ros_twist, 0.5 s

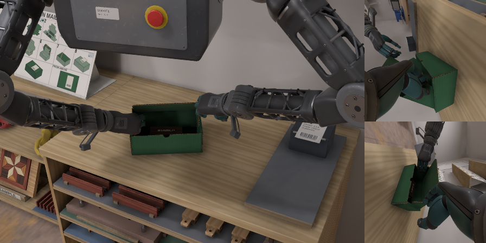R 246 -108 162, 69 2 -73, 10 99 12, 42, tips 15 18 124, 21 76 125, 5 75 125, -12 77 122. L 232 154 96, 86 16 -48, -14 99 7, 0, tips 15 -41 124, 21 -54 125, 4 -53 125, -13 -56 121. Base. Camera -904 -357 897, 81 24 -54, 28 -96 -2

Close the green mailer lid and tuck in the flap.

right_twist: {linear: {x: -0.001, y: -0.015, z: 0.003}, angular: {x: 0.23, y: 0.48, z: -0.47}}
right_gripper: {position: 0.055}
right_thumb: {thumb_x: 0.002, thumb_y: -0.010, thumb_z: 0.000}
right_index: {index_x: 0.000, index_y: 0.014, index_z: 0.000}
right_middle: {middle_x: -0.001, middle_y: 0.012, middle_z: 0.000}
right_ring: {ring_x: 0.001, ring_y: 0.009, ring_z: 0.000}
left_twist: {linear: {x: -0.002, y: 0.000, z: -0.004}, angular: {x: 0.01, y: -0.01, z: 0.01}}
left_gripper: {position: 0.001}
left_thumb: {thumb_x: 0.001, thumb_y: 0.004, thumb_z: 0.001}
left_index: {index_x: 0.000, index_y: 0.002, index_z: 0.000}
left_middle: {middle_x: 0.000, middle_y: 0.000, middle_z: 0.000}
left_ring: {ring_x: 0.000, ring_y: 0.000, ring_z: 0.000}
cmd_vel: {linear: {x: 0.000, y: 0.000}, angular: {z: 0.000}}
